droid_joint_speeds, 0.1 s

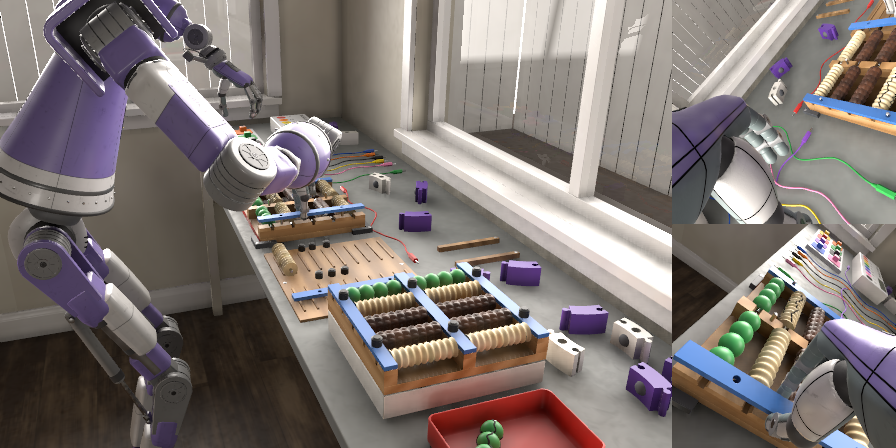R joints 56 40 -56 103 75 -63 -45, 400 -64 60, 0 0 -100, 1 100 0, 6, tips 15 31 124, 16 60 125, 6 44 64, -10 42 56. L joints 58 107 -63 126 96 -25 -14, 350 358 196, 0 0 -100, -86 51 0, 61, tips 15 -9 124, 21 -85 125, 4 -85 125, -12 -85 122. Torso joints 467. Base. Camera 31 -1388 611, 30 87 -39, 95 -33 -1

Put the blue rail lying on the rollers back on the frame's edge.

[0.00, 0.00, 0.01, 0.00, -0.02, 0.01, 0.04, 1.00, 0.000, 0.000, 0.000, 0.000, 0.000, 0.000, 0.000, 0.000, 0.000, 0.000, 0.000, 0.000, 0.00, 0.00, 0.00, 0.00, 0.00, 0.00, 0.00, 0.37, 0.000, 0.000, 0.000, 0.000, 0.000, 0.000, 0.000, 0.000, 0.000, 0.000, 0.000, 0.000, 0.000, 0.000, 0.000, 0.00]
